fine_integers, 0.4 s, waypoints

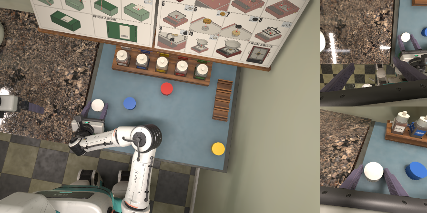R 499 -41 41, 72 -6 -69, -9 -100 0, 69. L 440 175 279, 0 0 -100, 0 -100 0, 128. Base. Camera 332 -328 1158, 15 0 -99, 2 -100 1
49876,-4130,4065,28580,-1262,12125,6855,44001,17494,27893,31415,5,-1,12800,0,0,0

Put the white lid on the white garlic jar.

49878,-4134,4055,28586,-1263,12130,4692,44003,17489,27893,31415,3,-1,12800,-2,-4,-2
